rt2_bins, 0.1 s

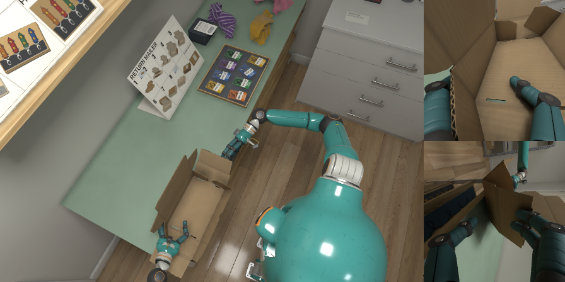R 406 -235 919, 26 91 -32, 6 32 95, 61, tips 0 -38 146, 12 44 145, -12 36 147. L 490 95 872, 23 -90 -36, -96 -16 -23, 60, tips 0 36 145, 12 -42 147, -12 -40 147. Base. Camera 218 178 2032, 23 -37 -90, -90 -43 -5

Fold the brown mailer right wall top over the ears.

0 127 130 130 132 142 126 113 128 127 128 128 128 128 128 129 128 128 128 128 128 128 128 131 128 129 128 128 128 128 128 127 128 128 128 128
